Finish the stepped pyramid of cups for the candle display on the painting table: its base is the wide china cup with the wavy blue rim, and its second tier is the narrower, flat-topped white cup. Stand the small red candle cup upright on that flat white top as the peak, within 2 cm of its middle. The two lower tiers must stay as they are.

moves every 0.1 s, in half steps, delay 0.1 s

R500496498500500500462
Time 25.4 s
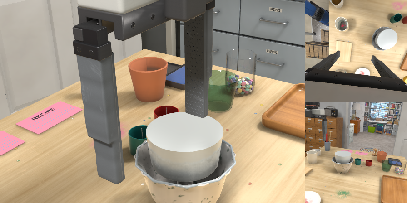C527 R496562341500600500561500579128

R500498510502502500500
R501500531502508502500
R502504555505514503500
R503506577505518503500
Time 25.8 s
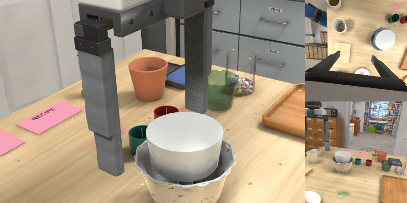C527 R496562345500600500564500577111

R502508596507522503500
R501510608509526504500
R502512612509526504500
R502512612509526504500
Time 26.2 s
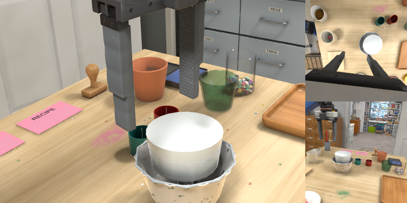C527 R497565365498600505576498566090

R502514614509528504500
R504516614509528504500
R502518614509526504500
R502520614511526504500
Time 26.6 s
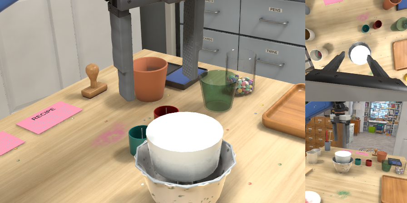C527 R497568388497599510587498550090

R504522612511528504500
R504524612511528504500
R504530610509526504500
R503534608509526504500
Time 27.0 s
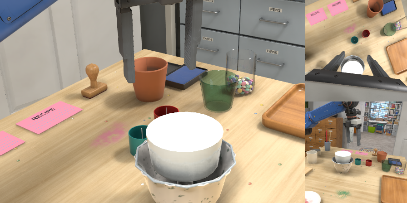C527 R497574411497599517595497533090

R505540605509526504500
R504546602509528504500
R502556594509526504500
R503564579509524504500
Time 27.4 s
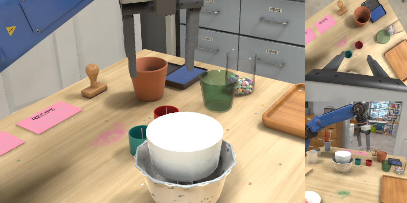C527 R498583433498598522599499514090

R502564557509518502500
R503560534
R501542514
R501526504
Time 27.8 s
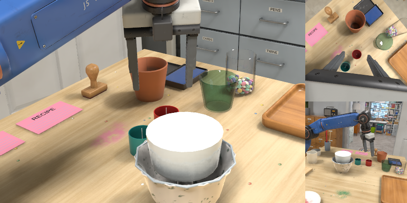C527 R498596444499597526600500504090

R500510498
hold
hold
hold
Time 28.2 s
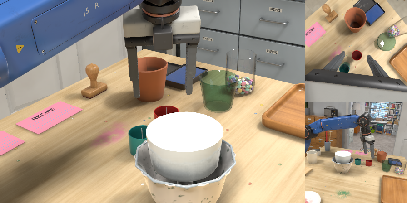C527 R498599444499597526600500504090

hold
hold
hold
R501492496
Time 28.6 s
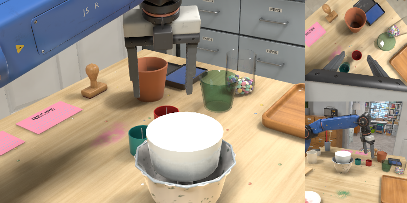C527 R498599444499597526600500504090

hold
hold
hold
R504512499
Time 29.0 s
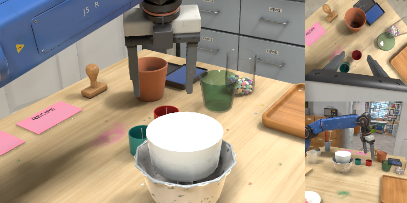C527 R498599444499597526600500504090

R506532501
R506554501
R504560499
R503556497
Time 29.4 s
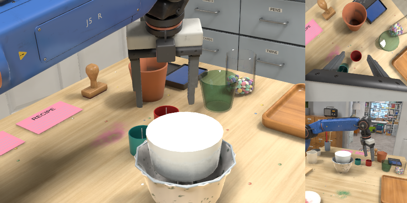C527 R499607444499597526600500504090

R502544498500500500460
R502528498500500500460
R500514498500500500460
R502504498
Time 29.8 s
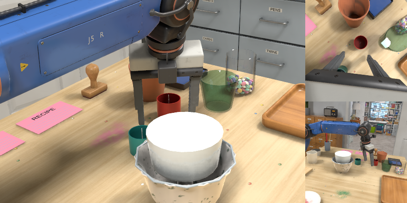C527 R499615444499597526600500504082

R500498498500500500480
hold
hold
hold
